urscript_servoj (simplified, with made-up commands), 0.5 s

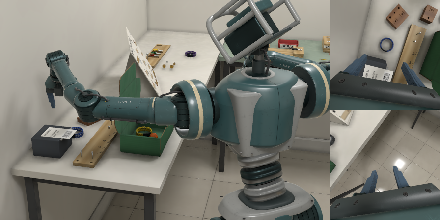R joints 73 53 -66 116 -114 83 43, 501 -199 938, 44 12 -89, 26 -97 0, 43. L joints 81 58 -61 55 -97 91 -35, 566 504 955, 23 -14 -96, -49 -87 0, 94. Torso joints 334. Base. Camera -1226 766 1739, 85 -32 -41, -35 -94 0
right: servoj([1.2694, 0.9324, -1.1604, 2.0199, -1.9923, 1.4479, 0.7585])
right: rq_move(154)
left: servoj([1.4052, 1.0073, -1.0621, 0.9571, -1.7013, 1.5963, -0.6024])
left: rq_move(37)
set_torso([0.334])
set_base([0.000, 0.000, 0.0000])

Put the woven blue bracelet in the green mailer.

left: servoj([1.4043, 1.0095, -1.0614, 0.9617, -1.7007, 1.5955, -0.6001])
set_base([-0.002, 0.017, -0.0543])
